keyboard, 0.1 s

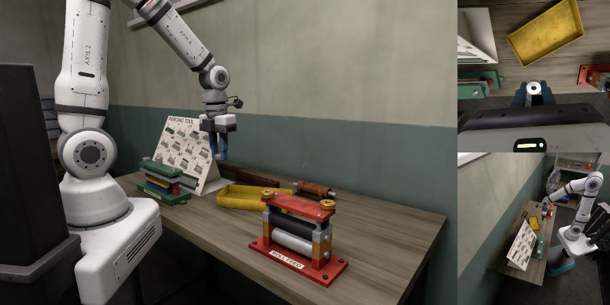R -39 219 821, 1 100 -1, 73 -1 -69, 28. Base. Camera 402, -1 25 97, 100 5 0

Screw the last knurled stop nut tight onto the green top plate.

> a14 r4 w8 q4 x28
